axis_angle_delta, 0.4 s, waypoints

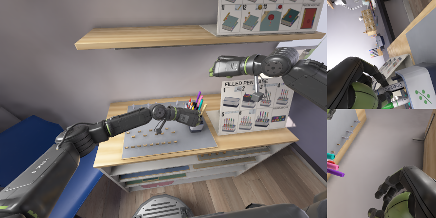R 552 -312 315, 78 -20 -59, 25 97 1, 8, tips 20 27 125, 21 61 126, 5 39 109, -9 34 64, -20 35 59. L 465 -225 130, 59 -67 -46, 74 67 -3, 0, tips 23 -41 123, 23 -62 125, 5 -37 69, -9 -34 64, -20 -36 59. Base. Camera 103 -13 586, 69 -9 -72, -13 -99 0

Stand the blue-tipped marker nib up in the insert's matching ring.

right position: 0.0 0.0 0.0; rotation: -0.78 -0.56 0.28 0.2; gripper: 0.8; thumb: 0.0 -0.1 0.0; index: 0.0 -0.1 -0.1; middle: 0.0 0.0 0.1; ring: 0.0 0.0 0.0; little: 0.1 -0.1 0.1
left position: 0.0 0.0 -2.7; rotation: -0.31 -0.75 0.58 0.1; thumb: 0.0 -1.0 -0.4; index: -0.1 0.9 -0.3; middle: 0.0 0.0 0.0; ring: 0.0 0.1 0.0; little: 0.1 0.0 0.1
base: 0.0 0.0 0.0
